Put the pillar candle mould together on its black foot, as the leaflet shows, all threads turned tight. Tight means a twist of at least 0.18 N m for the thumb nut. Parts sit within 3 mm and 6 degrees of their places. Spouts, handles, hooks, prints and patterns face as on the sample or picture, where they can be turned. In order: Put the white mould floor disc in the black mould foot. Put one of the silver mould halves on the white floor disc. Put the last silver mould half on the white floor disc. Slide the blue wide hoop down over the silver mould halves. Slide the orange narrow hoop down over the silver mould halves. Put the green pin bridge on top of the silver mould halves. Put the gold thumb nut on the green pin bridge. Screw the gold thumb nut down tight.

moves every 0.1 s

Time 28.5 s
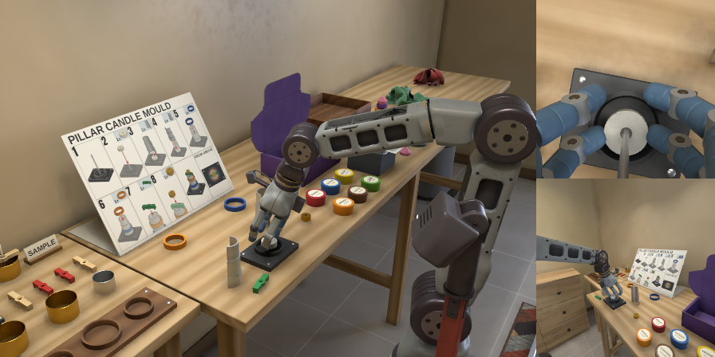C526 R497660511468594511536501593027t518478647i518522647m482523647r482477647e607583481

Rm500482494
hold
Rr500518494
Rt500497500i500503500m500485495r500515495
Rt500493500i500507500m500489495r500511495
Rt500492500i500508500m500492496r500508496
Rm500493496r500507496
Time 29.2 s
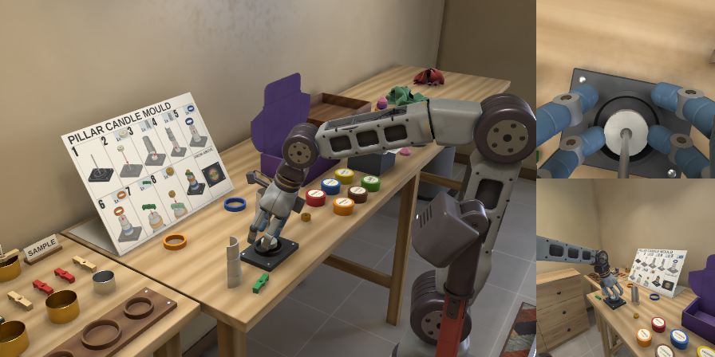C526 R497660511468594511536501593041t518471647i518528647m482524646r482476646e607583481

Rm500494497r500506497
Rm500495498r500505498
Rm500496498r500504499
Rm500497499r500502499
Rm500498499r500501499
Rm500499500r500501500
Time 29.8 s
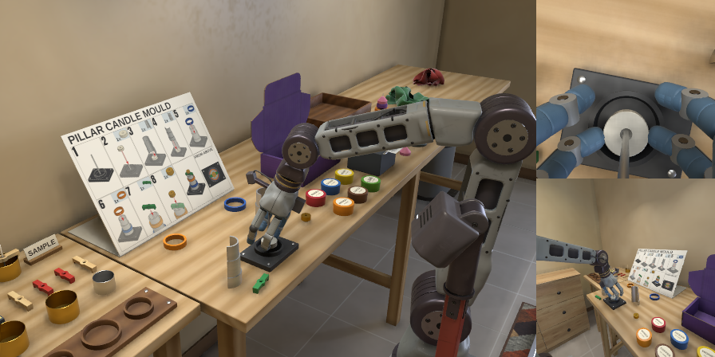C526 R497660511468594511536501593044t518470647i518530647m482525645r482475645e607583481

Rm500500501r500499500
Rm500501501r500499501
Rm500501501r500498501
Rm500503501r500497501
Rm500504501r500497501
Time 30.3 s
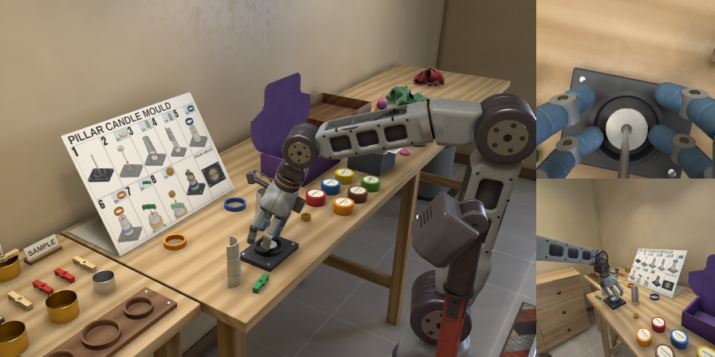C526 R497660511468594511536501593044t518470647i518530647m482526646r482473646e607583481

Rr500497501
R500499500
R500498500
R500498500
hold
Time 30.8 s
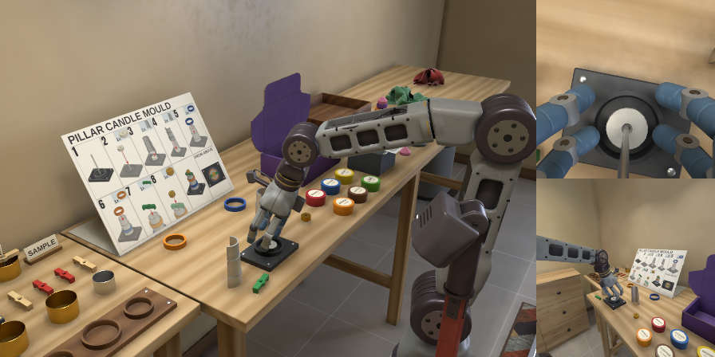C526 R497660511468594511536501593044t518470647i518530647m482529647r482471647e607583481

hold
R500494500t500499500i500501500m500502500r500498500
R500487500501500501500t500496500i500505500m500505500r500495500
R500476500501501503500t500493500i500507500m500508500r500492500
R500467500502501504500
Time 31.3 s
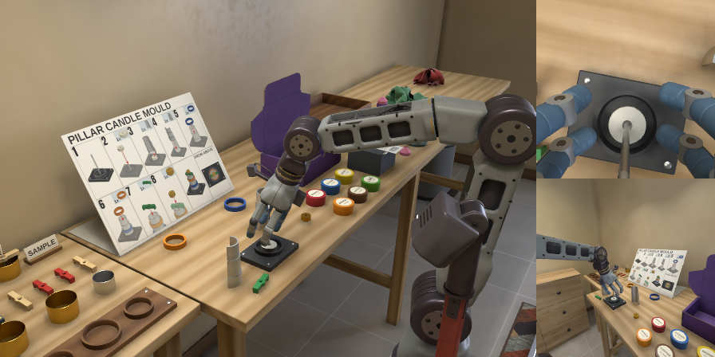C526 R497654511466593512537501593052t518466647i518534647m482533647r482466647e609583481

R501457500503502505500i500504500
R501453501503502506500
R500453506503502507500
R499459515504503507500
R497476530504503507500
